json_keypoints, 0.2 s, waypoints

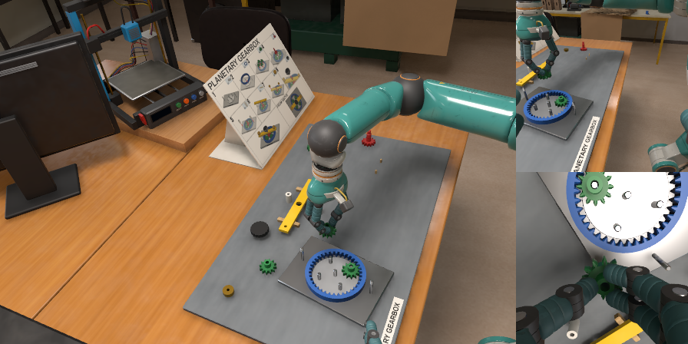R 536 -157 841, 1 0 -100, 78 62 0, 4, tips 0 -12 145, 12 9 147, -12 10 146. L 374 170 958, -4 -96 -26, -100 5 -5, 126, tips 0 75 145, 12 -74 147, -12 -74 147. Base. Camera 474 504 1575, 22 -73 -65, -97 -20 -12
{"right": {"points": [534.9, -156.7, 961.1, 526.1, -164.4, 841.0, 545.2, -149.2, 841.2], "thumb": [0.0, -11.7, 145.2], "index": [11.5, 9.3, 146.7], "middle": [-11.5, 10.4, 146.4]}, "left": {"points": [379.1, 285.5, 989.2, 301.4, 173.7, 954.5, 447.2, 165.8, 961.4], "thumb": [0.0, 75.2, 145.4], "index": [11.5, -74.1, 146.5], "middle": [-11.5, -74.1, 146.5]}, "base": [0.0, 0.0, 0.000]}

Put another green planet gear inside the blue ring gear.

{"right": {"points": [526.0, -122.1, 949.1, 519.4, -127.7, 829.0, 534.4, -114.5, 829.2], "thumb": [0.0, -4.0, 142.2], "index": [11.5, 2.4, 143.9], "middle": [-11.5, 4.6, 144.3]}, "base": [-0.1, -0.2, 0.000]}
